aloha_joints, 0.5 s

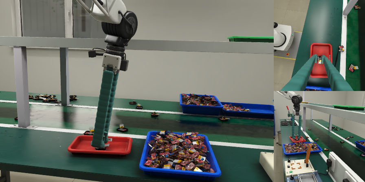R joints 21 7 112 10 64 64, 627 -146 795, 0 16 -99, 100 2 0, 25. Torso joints 94. Camera -214 -412 1136, 97 16 -18, 16 -99 3
[0.358, 0.125, 1.958, 0.169, 1.122, 1.110, 0.13, 0.094]

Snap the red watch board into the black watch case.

[0.415, 0.146, 1.954, 0.276, 1.177, 0.997, 0.13, 0.094]
